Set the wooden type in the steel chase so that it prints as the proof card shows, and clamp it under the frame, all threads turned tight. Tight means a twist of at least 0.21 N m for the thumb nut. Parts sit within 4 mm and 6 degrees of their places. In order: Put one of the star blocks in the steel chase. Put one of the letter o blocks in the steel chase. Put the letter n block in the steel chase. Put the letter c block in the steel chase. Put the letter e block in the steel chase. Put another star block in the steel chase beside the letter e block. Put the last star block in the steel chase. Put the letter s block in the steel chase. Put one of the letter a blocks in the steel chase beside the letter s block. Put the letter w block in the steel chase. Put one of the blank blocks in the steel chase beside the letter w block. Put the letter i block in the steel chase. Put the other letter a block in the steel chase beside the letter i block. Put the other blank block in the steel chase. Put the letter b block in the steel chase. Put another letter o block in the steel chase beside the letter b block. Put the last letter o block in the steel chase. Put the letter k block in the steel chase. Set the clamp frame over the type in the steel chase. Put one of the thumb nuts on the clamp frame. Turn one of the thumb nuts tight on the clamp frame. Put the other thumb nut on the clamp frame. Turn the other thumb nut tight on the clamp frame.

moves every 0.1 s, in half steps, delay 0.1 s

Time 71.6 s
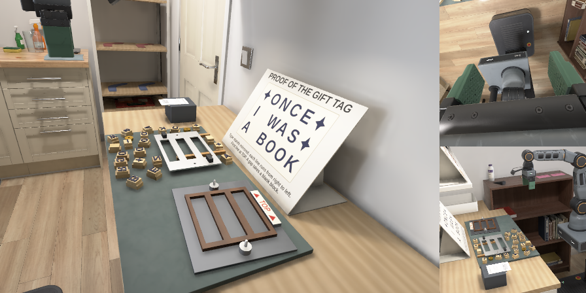C526 R427520385500600500543500410094e347485363

hold
B504500499
B516500497
B530500495
B543500493
B552500491
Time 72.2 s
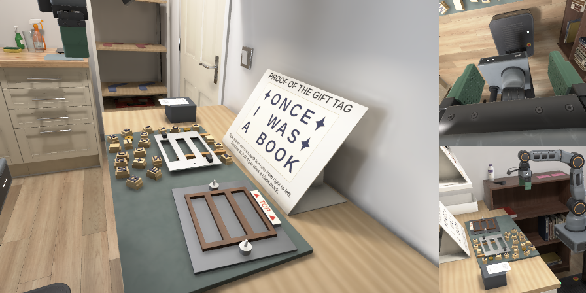C526 R437520389500600500542500409094e357485367

B558499490
B558499490
B553500492
B544500494
B532500494
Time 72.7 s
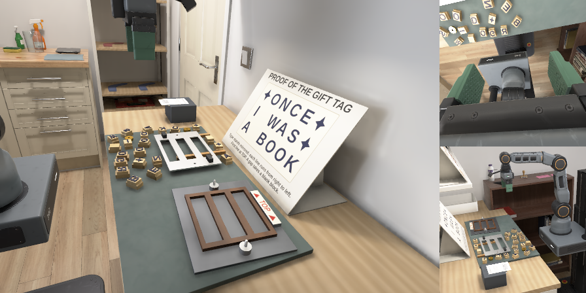C526 R463520397500600500539500408094e380485377

B517500496
hold
hold
hold
hold
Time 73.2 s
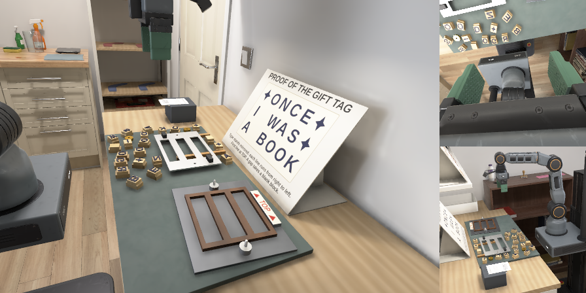C526 R469520398500600500538500408094e388485380

hold
R498500501500498500460
R496504505500490500460
R488512511500478500460
R478528522500462500500
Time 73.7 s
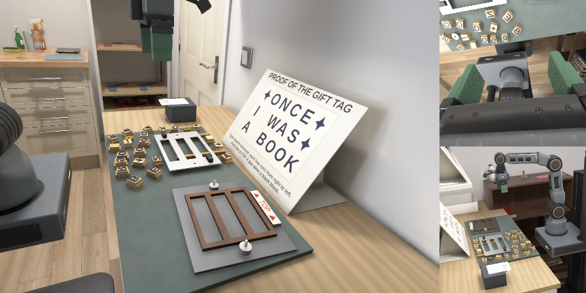C526 R467522399500600500546500411090e387485380

R471546530500448500460
R468564532500440500460
R466582533500438500462
R466602533500438500500
R466618533501438502500
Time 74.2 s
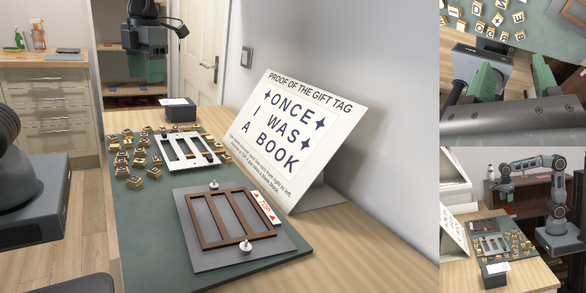C526 R459541408500600500585499448045e381484378

R468636532501440502500
R469642530500444500500
R475616524502456499500
R483582514502470499500
R492552507500486500500
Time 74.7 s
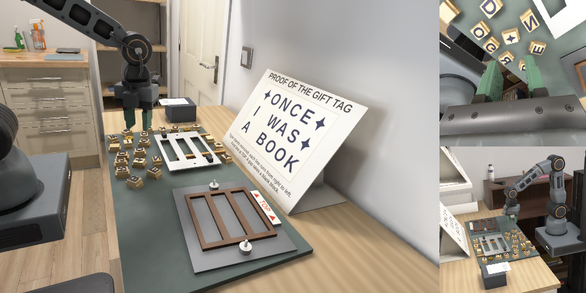C526 R452572415500600500599500489034e384484380

R498534501
R500516500
R500504500
hold
hold
hold
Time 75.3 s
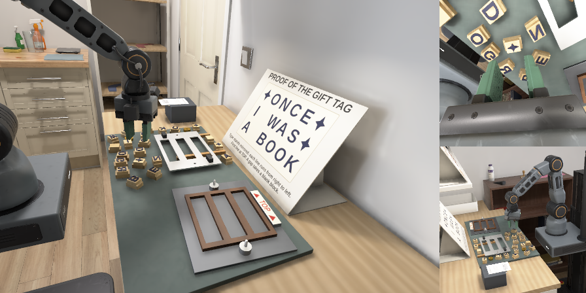C526 R452578415500600500600500493034e388485382

R499522498
R499544494500498500500
R498554492
R499552494502498499500
R500540496502498499500
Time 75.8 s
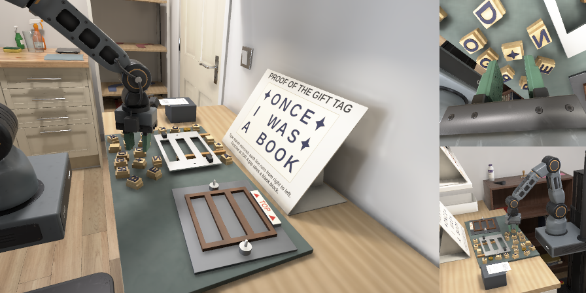C526 R451588414500600500600500494034e393485385

R501528497
R500524500
R500528500
R500524500
R500516500500500500484
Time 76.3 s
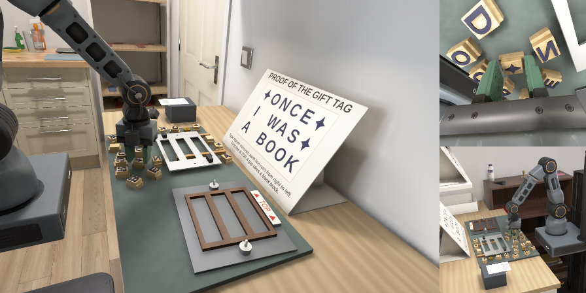C526 R452596414500600500600500494034e398487387

hold
R500502500
hold
hold
hold
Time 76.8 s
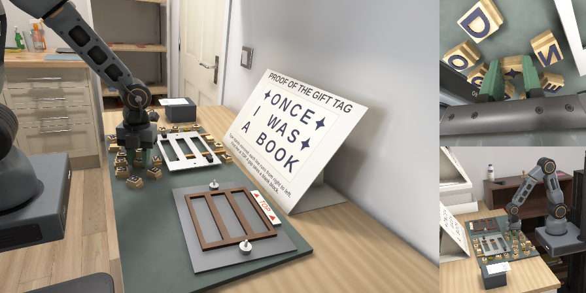C526 R452597414500600500600500494028e399487387

R500494500
R500470500
R503446498
R517446486500498500500
R537460472500494500500
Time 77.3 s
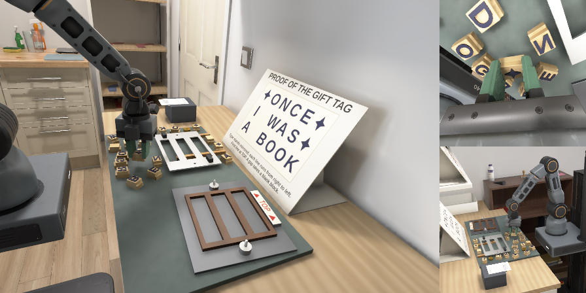C526 R453588413500600501600500495027e393485384

R569480451498490501500
R593494433498488501500
R606496423500488500500
R606492420499486498500
R607490417499484498500
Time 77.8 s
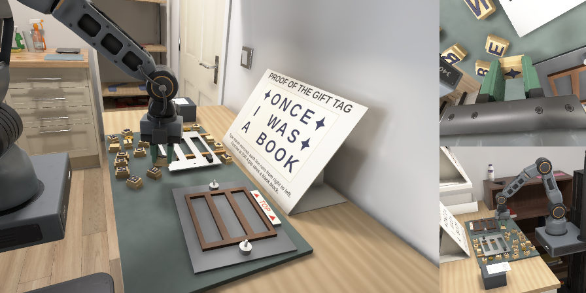C526 R474584398499600501600501504027e403488384

R610490418499486498500
R610490418499486498500
R608492419499486498500
R610496418499486498500
R608498419499486498500
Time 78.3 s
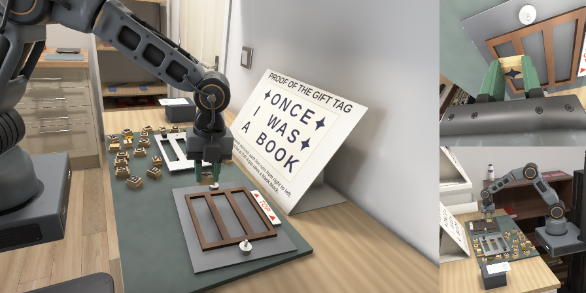C526 R506581373500600501598500519027e428500377

R606500420499486498500
R602500425501486497500
R580504442501488497500
R552506463499492498500
R525514483
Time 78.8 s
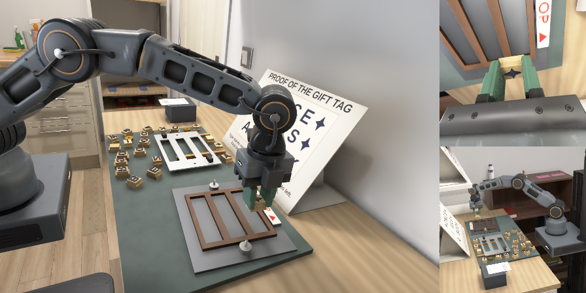C526 R528581356500600501595500530027e446519369

R509522495
R500516500
hold
hold
hold
R504516502
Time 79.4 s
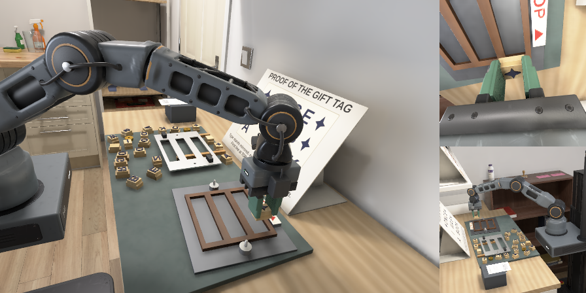C526 R529584355501600500595499530027e447521368

R506532503
R504536502
R501526502
R498520501
R500518500
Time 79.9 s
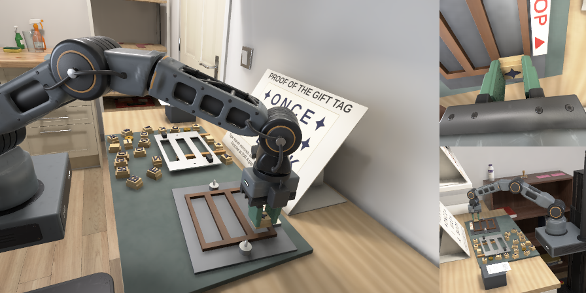C526 R530591356501600500595499530027e448523368

R500518500
R500514500498500501510
R500510500498500501507
hold
hold
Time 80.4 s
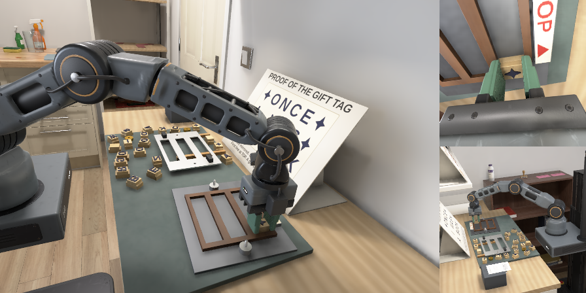C526 R530595356500600500595500530027e449525368

hold
hold
R500496500
R500478500
R498460501500498500500
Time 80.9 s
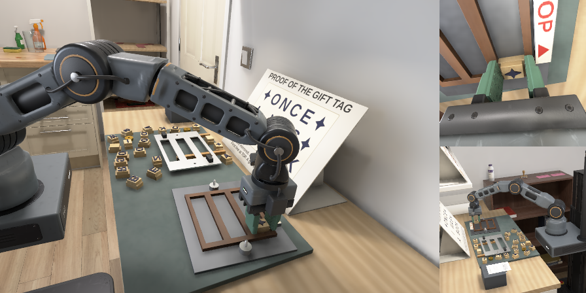C526 R530594356500600500595500530034e449524368

R486466515500492500500
R472484535500484500500
R448490562500474500500
R428490583500464500500
R418488594500458500500
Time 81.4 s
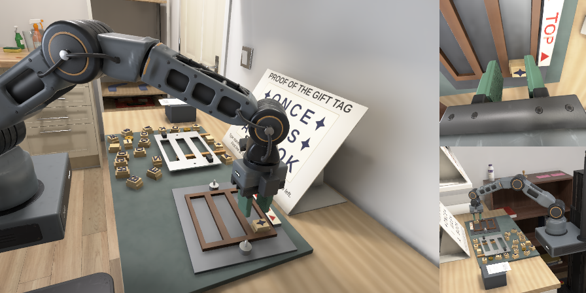C526 R522588366501600500589500545034e440510374

R417490596501456502500
R417492596501456502500
R415492597501456502500
R415492597501456502500
R415494597501456502500
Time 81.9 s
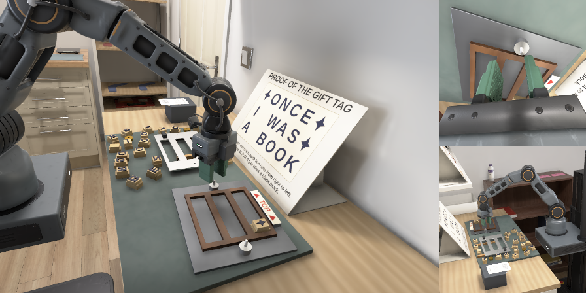C526 R499586392500600500564500577034e423496384

R415494597501456502500
R417496596500456500500
R417496596500456500500
R416496599501456502500
R416498599501456502500
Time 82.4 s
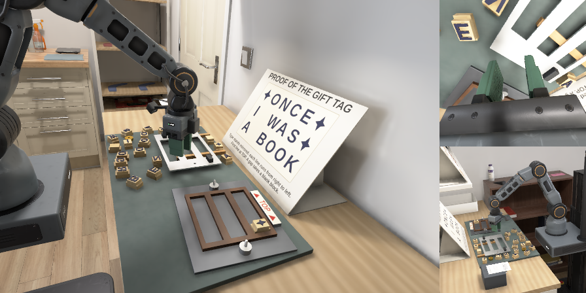C526 R476585418501600500528500596034e409490391

R415500597501456502500
R415500597501456502500
R416498599501456502500
R418500598501456502500
R422502593501460502500
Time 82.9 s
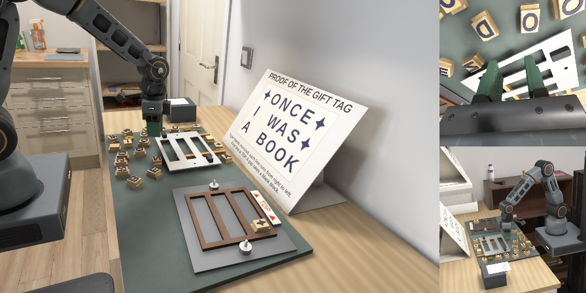C526 R456584441500600500491501600034e402489396

R440504572501468502500
R461506548501478502500
R482514524
R496522509
R501516502
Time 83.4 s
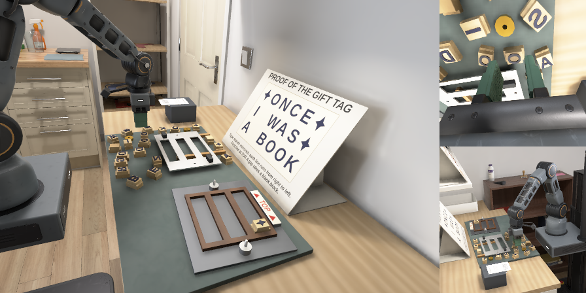C526 R442586458500600500466500594034e399490402

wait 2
R500500500
hold
R500506500
R500518500502504499500
R499528498502506499500
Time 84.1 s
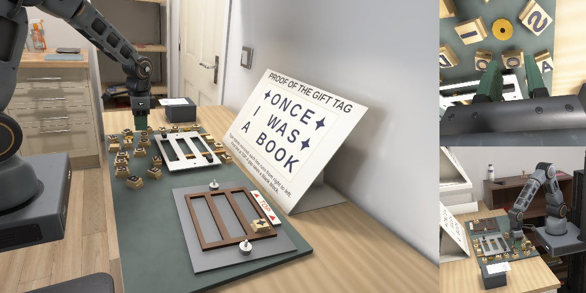C526 R442589458500600500467500594034e400491403

R499532498
R500528500
R500520500
R499512498500500500484
hold
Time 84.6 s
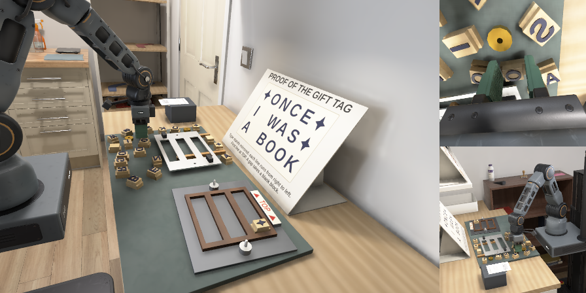C526 R442596458500600501469499595034e402492406

hold
hold
hold
hold
R500484500
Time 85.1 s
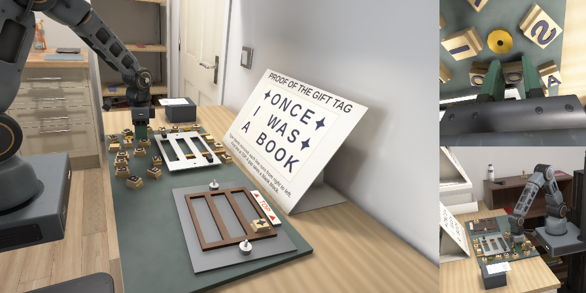C526 R442597458500600501469499595027e402492406

R501456502
R509444492500504500500
R523450475500512500500
R544470452498524501500
R568488426498536501500
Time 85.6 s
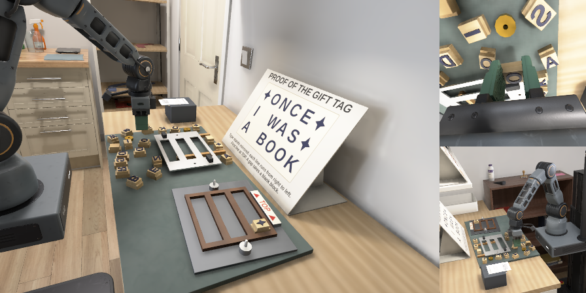C526 R445586454500600501475499597027e400489399

R586498409500544500500
R591500401499546498500
R591500401499548498500
R591500401499548498500
R592498400499548498500
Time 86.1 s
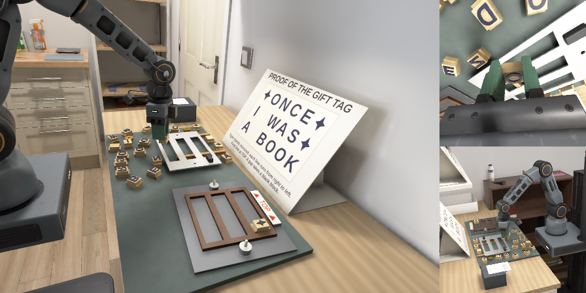C526 R465585432500600501512499599027e405490394

R592496400497548499500
R592494400498548501500
R592496400499548498500
R592498400499548498500
R592498400499548498500
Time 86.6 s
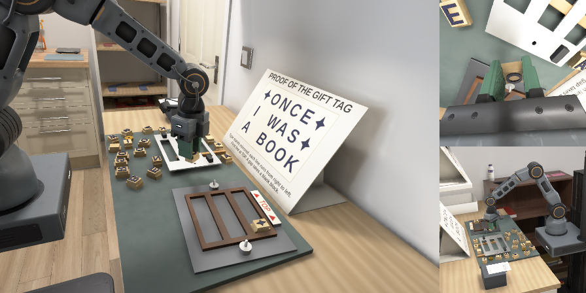C526 R490584405500600501554499584027e418494387

R593498402499548498500
R593500402499548498500
R592502403498548501500
R590502404498548501500
R576504416499540498500
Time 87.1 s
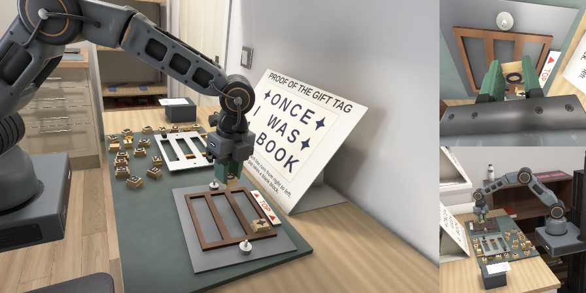C526 R517583376500600500588500548027e439509377

R554506438499528498500
R534510467499516498500
R516518488499508498500
R503520498
hold
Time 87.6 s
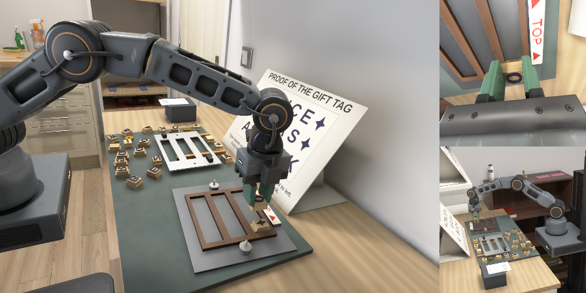C526 R527585365500600500595500531027e445517373

hold
hold
R500510500
R500518500
R500522500
